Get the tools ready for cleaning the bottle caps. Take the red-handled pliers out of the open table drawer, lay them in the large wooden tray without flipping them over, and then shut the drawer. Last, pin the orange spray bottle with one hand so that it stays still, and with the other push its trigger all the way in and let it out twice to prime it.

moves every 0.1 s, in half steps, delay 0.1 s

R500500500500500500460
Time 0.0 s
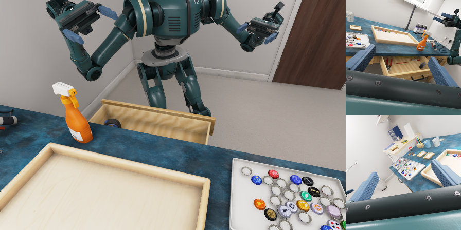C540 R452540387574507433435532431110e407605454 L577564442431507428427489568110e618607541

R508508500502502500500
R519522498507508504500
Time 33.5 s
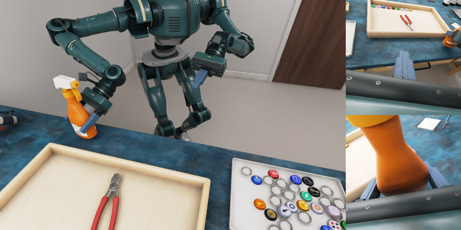C540 R419612367443548434425500566080e394561446 L517586383449544426418500557000e587590480

R478522505
R491520502
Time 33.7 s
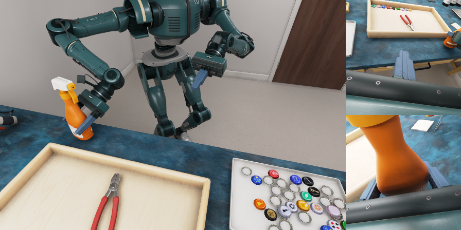C540 R416615367439547436428500569080e394561446 L517586383449544426418500557000e587590480

R498514502
R502506500
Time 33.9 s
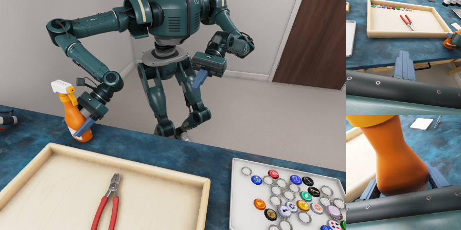C540 R415617367439547436427500569080e394561446 L517586383449544426418500557000e587590480

hold
hold
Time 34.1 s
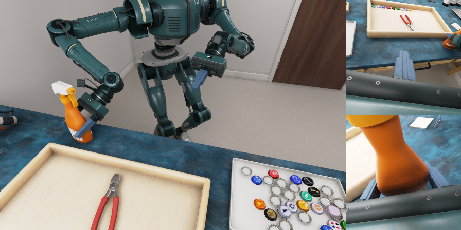C540 R415618367439547436427500569080e394562445 L517586383449544426418500557000e587590480

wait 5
R502500502
R502502502
hold
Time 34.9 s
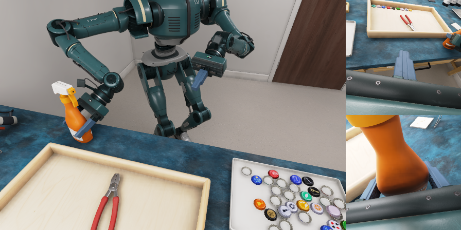C540 R415618367439547436427500569080e394562445 L517586383449544426418500557000e587590480

R500504500
hold
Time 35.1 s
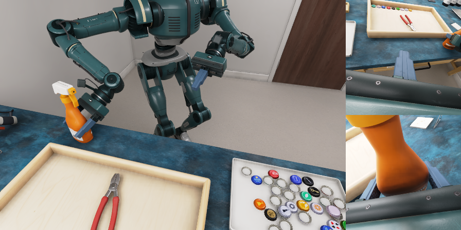C540 R415618367439547436427500569080e394562445 L517586384449544426418500557000e587590480

hold
hold
R500504500500500498530 L500500500500500500540
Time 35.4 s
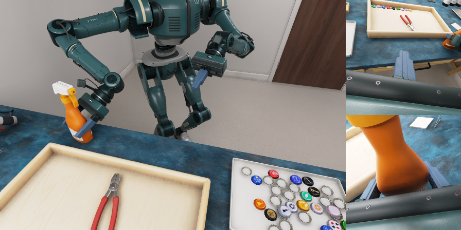C540 R415618367439547436427499569080e394562445 L517586384449544426418500557000e587590480

R500502500 L500500500500500500540
L500500500500500500540
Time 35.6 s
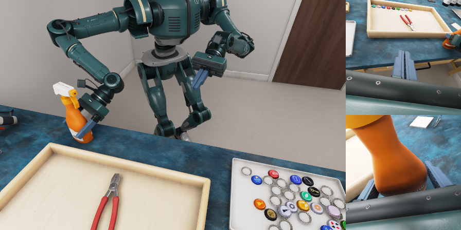C540 R415618367439547436427500569090e394562445 L517586384449544426418500557006e587590480

R503498503498500500500 L502500500500500500540
R513496515 L500500500500500500540
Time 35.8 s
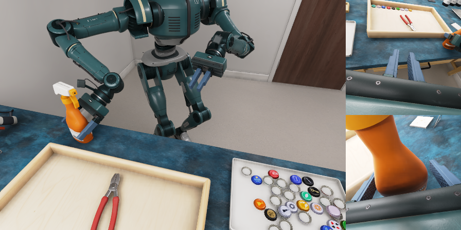C540 R415618367439547436427500569108e394562445 L517586384449544426418500557024e587590480

R528494529 L500500500500500500532
R549488548
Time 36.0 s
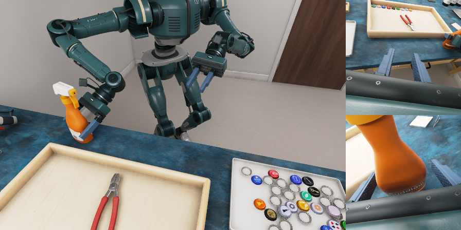C540 R417618369439547436427500569110e394562445 L518586384449544426418500557042e587590480

R565484564
R567482567
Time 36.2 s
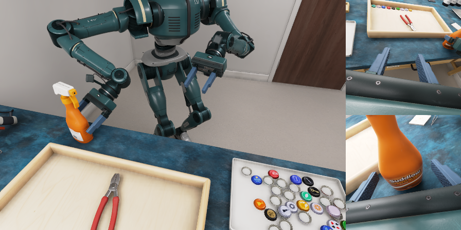C540 R422616375440547436427500569110e394562445 L518586384449544426418500557060e587590480

R556486558
R542490542e515510481
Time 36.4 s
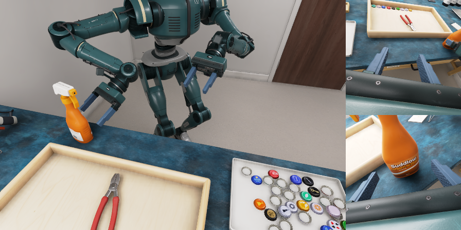C540 R429614382440547436427501569110e395563443 L518586384449544426418500557060e587590480

R528494529e509504486
R515496514e506502491
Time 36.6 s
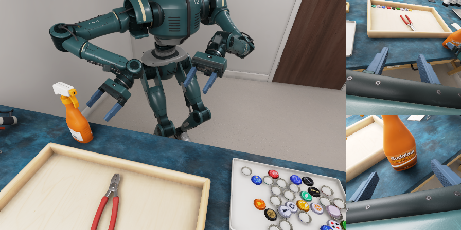C540 R433613386439547436427500569110e397565442 L518586384449544426418500557060e587590480

hold
hold
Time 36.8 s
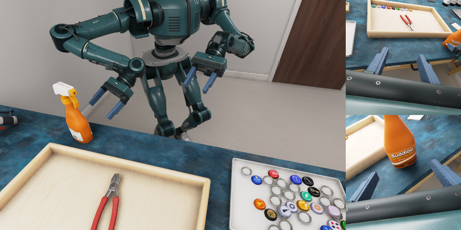C540 R434613387439547436427500569110e398565441 L518586384449544426418500557060e587590480

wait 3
R498502500
hold
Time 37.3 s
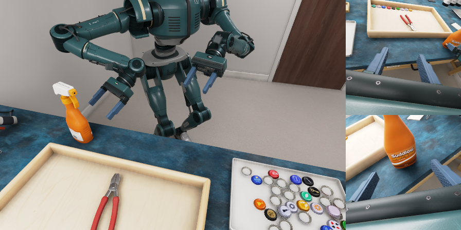C540 R434613387439547436427500569110e398565441 L518586384449544426418500557060e587590480

hold
hold
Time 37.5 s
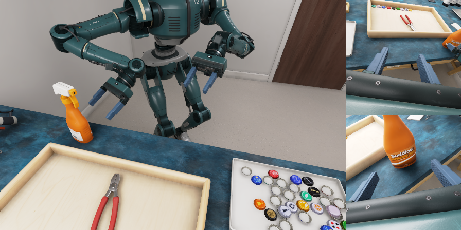C540 R434613387439547436427500569110e398565441 L518586384449544426418500557060e587590480

hold
hold
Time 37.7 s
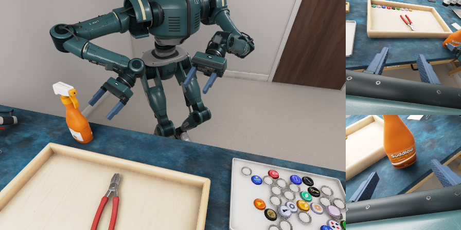C540 R434613387439547436427500569110e398565441 L518586384449544426418500557060e587590480

hold
hold
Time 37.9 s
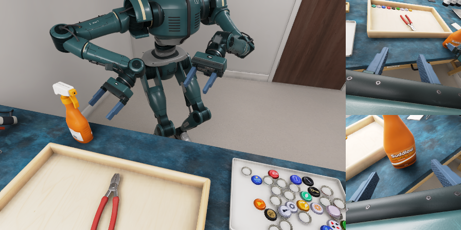C540 R434613387439547436427500569110e398565441 L518586384449544426418500557060e587590480

hold
hold
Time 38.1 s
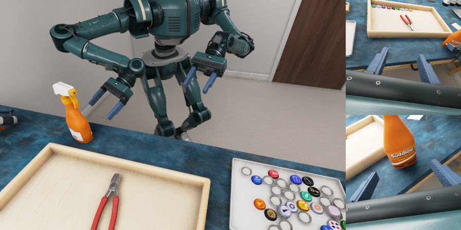C540 R434613387439547436427500569110e398565441 L518586384449544426418500557060e587590480

done
